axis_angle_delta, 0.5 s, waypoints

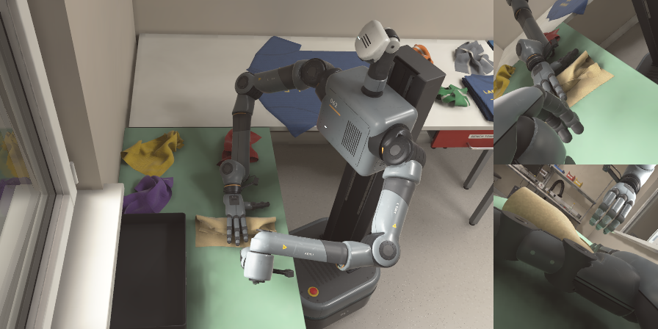R 487 -6 736, 17 39 -90, 38 82 43, 96, tips 124 2 32, 34 146 92, 6 153 101, -22 145 97. L 557 212 846, 0 0 -100, 41 91 0, 41, tips 17 -18 123, 26 -75 125, 6 -75 124, -15 -75 121. Base. Camera 1052 847 2133, -39 -58 -72, -87 48 8

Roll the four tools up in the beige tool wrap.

right position: 0.0 0.0 0.5; rotation: -0.83 -0.09 0.55 0.5; thumb: 0.0 -0.1 -0.1; index: 0.0 -0.1 0.2; middle: 0.0 -0.1 0.1; ring: 0.0 0.0 0.0
left position: 0.0 0.0 0.0; gripper: 4.1; thumb: 0.0 0.0 0.0; index: 0.0 0.0 0.0; middle: 0.0 0.0 0.0; ring: 0.0 0.0 0.0
